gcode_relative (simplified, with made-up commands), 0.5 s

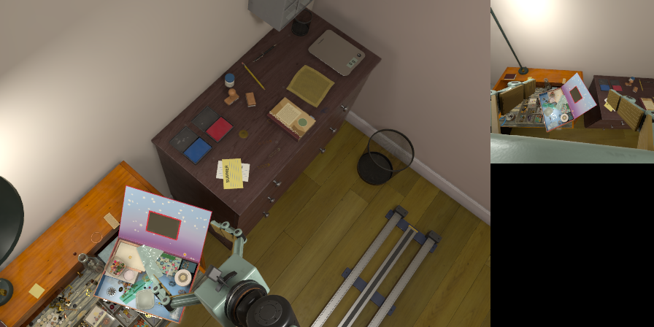R 636 -181 534, 76 -3 -65, -7 -100 -3, 176. Base. Camera 435 -84 1561, 22 -33 -92, -75 -66 6

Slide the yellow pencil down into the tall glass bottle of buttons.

G91 G1 X0.0 Y0.0 Z0.0 A0.0 B0.0 C0.0 S176.0
M100 (base) 1.0 -107.2 -11.0
